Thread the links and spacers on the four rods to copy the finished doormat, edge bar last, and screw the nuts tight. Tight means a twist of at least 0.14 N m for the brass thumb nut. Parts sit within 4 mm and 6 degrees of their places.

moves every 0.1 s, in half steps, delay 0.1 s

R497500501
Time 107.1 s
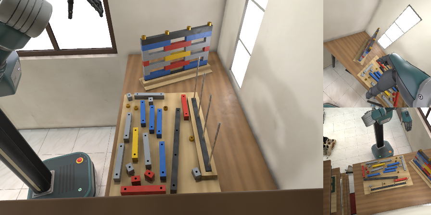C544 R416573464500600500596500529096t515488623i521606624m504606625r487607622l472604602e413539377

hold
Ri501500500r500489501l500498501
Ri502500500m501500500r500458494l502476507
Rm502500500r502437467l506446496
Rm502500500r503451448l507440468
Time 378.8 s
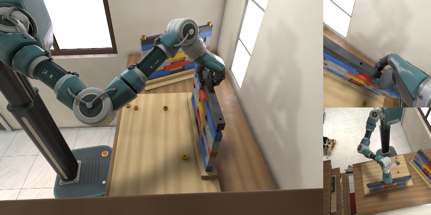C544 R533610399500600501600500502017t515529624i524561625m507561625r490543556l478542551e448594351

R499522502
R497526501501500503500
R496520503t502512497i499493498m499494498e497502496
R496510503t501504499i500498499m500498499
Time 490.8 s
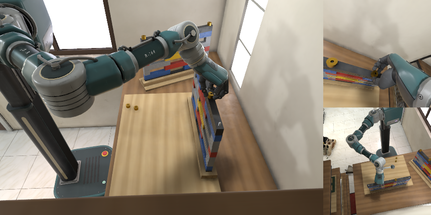C544 R533609383501600501597500476016t513531624i526563625m506561625r489543556l478542551e443563335

Rt501495500i499505500m500506500r500499501l500499501
Rt501494500i499504500r501497503l500500503
Rt501496500i499503500r500498506l500499504
Rt501499500r500499505l502497504
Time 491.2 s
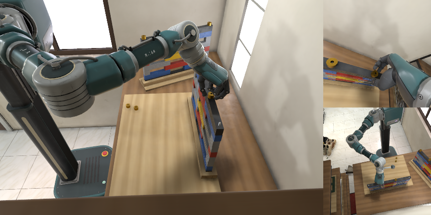C544 R533609383501600501597500476027t514525624i525568625m506567625r490540559l478541554e443563335

R497494501t501498501i499503500m501504501l501498504
R496478503t500497501r500500502l501499504
R490462501t500498500r500500502
R458460502m500501500r500500502
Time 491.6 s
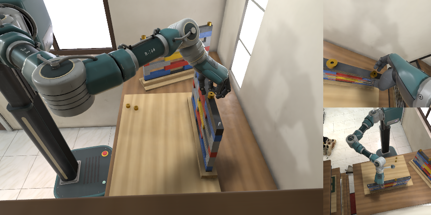C544 R533606383501600501597500476032t515523625i524571625m507570626r490540564l479539559e443562335

R421472502t500501500i500499500m500499500r500500502l500500501
R398490510r500500502e453490456
R395504520499496502500
R410520535499484502500i500499500
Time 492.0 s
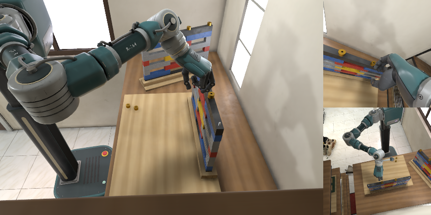C544 R515603384501600501597499477031t515524625i524570625m507570626r490540566l478539560e435560327

R427532546499472502500
R431544558499466502500
R428550565500466500500
R424552568502466501500
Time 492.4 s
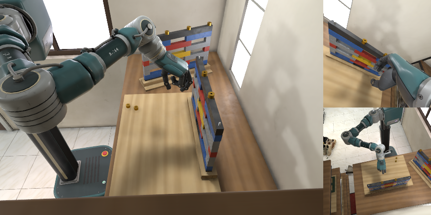C544 R500611395501600500600499498030t515524625i524569625m507569626r490540566l478539560e432563324

R422552567502466501500
R424552568500466500500
R424552568500466500500e509514509
R424552568499466502500
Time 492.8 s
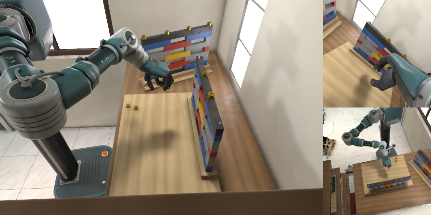C544 R485622409501600500598499522030t515524625i524569625m507569626r490540566l478539560e432567325

R424552568500466500500
R425554570502466501500
R426554569502466501500
R427554570500466500500
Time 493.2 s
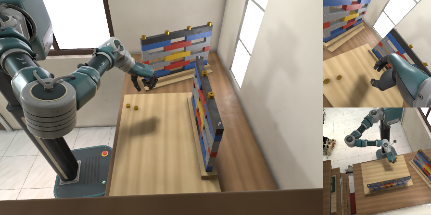C544 R470633423500600501589499545030t515524625i524569625m507569626r490540566l478539560e437573329

R428554568500466500500e530532537
R430552564500466500500e528530536
R434550557500466500500e521534532
R442552548500470500500
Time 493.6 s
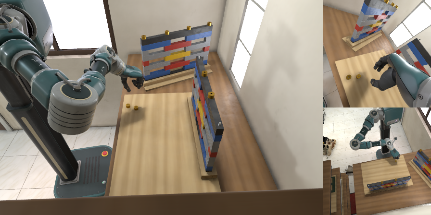C544 R456644436500600500576499565030t515524625i524569625m507569626r490540566l478539560e443580338

R452560537500478500500
R461574529500488500500
R470584522
R482576513
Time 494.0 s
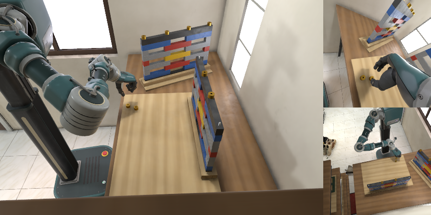C544 R448659442500600500569500573030t515524625i524569625m507569626r490540566l478539560e444592344

R493558505e493526508
R497530501e497508501
R499510502
hold
